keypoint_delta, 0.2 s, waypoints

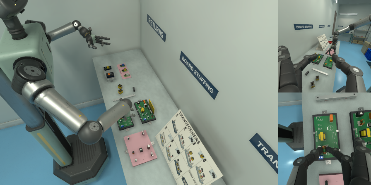R -123 1027 723, -12 91 39, 95 -1 32, 6, tips 0 -14 145, 23 85 143, 0 10 147, -23 82 144. L -315 715 1154, 62 9 -78, -78 1 -62, 39, tips 0 29 145, 23 -99 132, 0 -28 146, -23 -99 132. Base. Camera 1125, 0 73 68, 100 0 0

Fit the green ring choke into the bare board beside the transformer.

R474505547505499505493499501t500508497i500500500m500487495r500500500 L500500500496500497503499502t500501500i500496496m500500500r500496496 B500500500
